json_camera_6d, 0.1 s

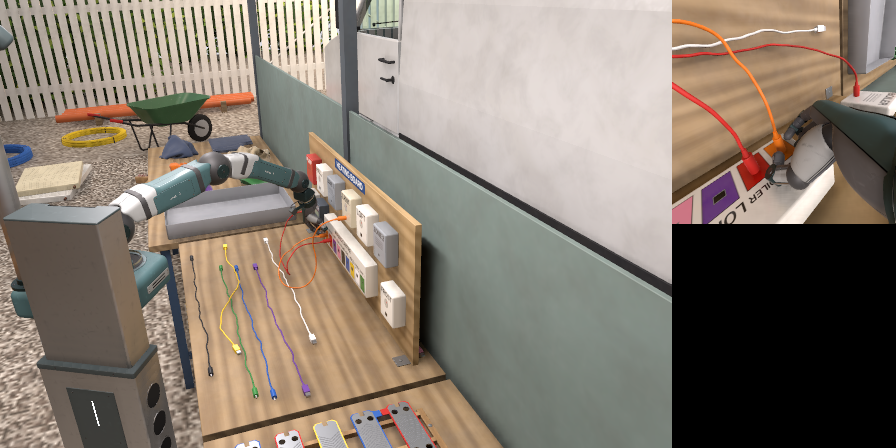R -42 37 2003, 66 74 11, -35 17 92, 14, tips 19 27 107, 17 68 108, 7 44 67. Base. Camera 964, -4 -91 -40
{"arm": {"position": [-0.042, 0.037, 2.003], "rotation": [-0.662, 0.651, -0.371, -0.348, 0.171, 0.922], "gripper": 0.014, "thumb": [0.019, 0.027, 0.107], "index": [0.017, 0.068, 0.108], "middle": [0.007, 0.044, 0.067]}, "base": [0.000, 0.000, 0.000]}

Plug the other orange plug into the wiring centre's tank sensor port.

{"arm": {"position": [-0.052, 0.021, 1.993], "rotation": [-0.662, 0.651, -0.371, -0.348, 0.171, 0.922], "gripper": 0.016, "thumb": [0.017, 0.027, 0.107], "index": [0.017, 0.069, 0.108], "middle": [0.006, 0.044, 0.073]}, "base": [0.000, 0.000, 0.000]}
